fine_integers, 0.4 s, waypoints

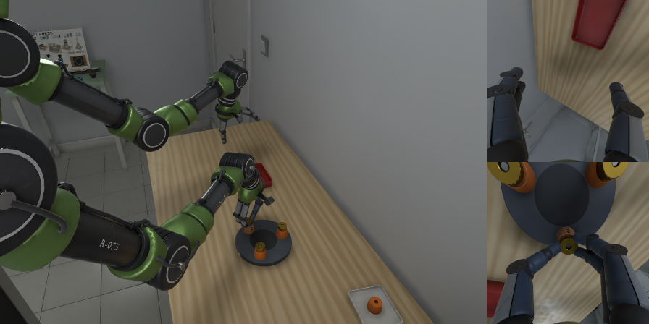R 552 125 65, -11 -5 -99, -92 -37 12, 15, tips 0 -17 143, 12 15 145, -12 14 145. L 688 443 195, 45 16 -88, -89 4 -45, 126, tips 0 75 145, 12 -74 147, -12 -74 147. Base. Camera 204 -536 817, 37 73 -58, 89 -46 -2
55182,12505,6516,25174,-16999,-1026,1511,0,-1731,14334,1151,1539,14538,-1151,1440,14507,68794,44317,19525,-18934,18924,-2883,12610,0,7518,14543,1151,-7409,14652,-1152,-7410,14652,0,0,0

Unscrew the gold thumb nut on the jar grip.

55164,12434,6630,25078,-17171,-1050,282,0,-1847,14349,1151,1643,14538,-1151,1549,14509,68792,44295,19558,-18925,18918,-2878,12610,0,7519,14542,1151,-7410,14652,-1151,-7410,14652,0,-13,-5
